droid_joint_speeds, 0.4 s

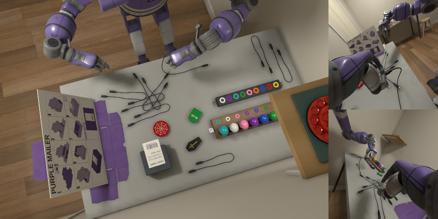R joints -19 19 58 123 112 -88 -63, 217 -322 158, 27 45 -85, 64 58 51, 12, tips 15 28 124, 15 66 126, 6 44 75, -10 40 66. L joints 61 38 -57 123 79 -64 -22, 323 -23 142, -11 -19 -98, -1 98 -19, 0, tips 19 -35 106, 20 -55 108, 6 -46 63, -10 -43 56. Torso joints 468. Base. Camera 733 -263 1181, -21 10 -97, 41 91 1

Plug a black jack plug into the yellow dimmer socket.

[0.19, 0.04, -0.34, 0.31, -0.22, 0.14, -0.01, 0.88, 0.000, 0.000, 0.000, 0.000, 0.000, 0.000, 0.000, 0.000, 0.000, 0.000, 0.000, 0.000, -0.29, 0.01, 0.18, -0.10, 0.11, 0.41, 0.16, 1.00, 0.000, 0.000, 0.000, 0.000, 0.000, 0.000, 0.000, 0.000, 0.000, 0.000, 0.000, 0.000, 0.000, 0.000, 0.000, 0.000]
